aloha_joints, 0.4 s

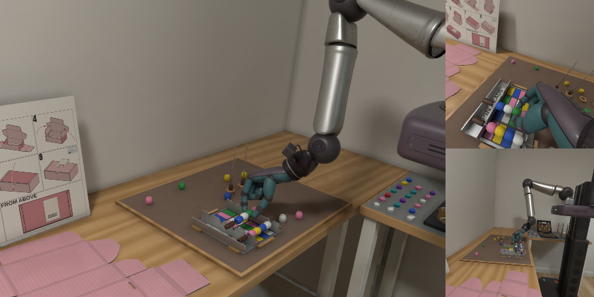R joints 7 78 19 114 -13 -47 8, 449 177 62, -2 43 -90, 100 5 0, 5, tips 16 33 124, 16 61 125, 7 45 63, -10 43 56, -22 42 51. Torso joints 882. Base. Camera -160 971 593, 63 -69 -35, -71 -69 9
[0.128, 1.364, 0.328, 1.984, -0.219, -0.816, 0.139, 0.05, 0.016, 0.033, 0.124, 0.016, 0.061, 0.125, 0.007, 0.045, 0.063, -0.010, 0.043, 0.056, -0.022, 0.042, 0.051, 0.882, 0.000, 0.000, 0.000]

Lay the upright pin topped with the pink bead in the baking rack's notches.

[0.126, 1.368, 0.327, 1.980, -0.216, -0.815, 0.139, 0.00, 0.017, 0.046, 0.120, 0.017, 0.050, 0.121, 0.007, 0.045, 0.064, -0.010, 0.043, 0.056, -0.021, 0.041, 0.052, 0.882, 0.000, 0.000, 0.000]
